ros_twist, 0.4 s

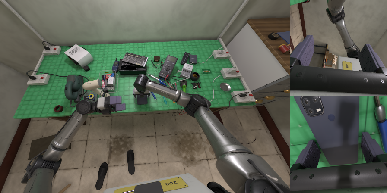R 518 -31 16, 1 1 -100, -9 -100 -1, 86. L 403 88 190, -5 -100 0, 0 0 100, 94. Camera 218 -9 667, 40 -6 -92, -15 -99 0

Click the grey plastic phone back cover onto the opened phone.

right_twist: {linear: {x: 0.000, y: 0.000, z: 0.018}, angular: {x: 0.00, y: 0.00, z: 0.00}}
right_gripper: {position: 0.094}
left_twist: {linear: {x: 0.000, y: 0.000, z: 0.000}, angular: {x: 0.00, y: 0.00, z: 0.00}}
left_gripper: {position: 0.094}
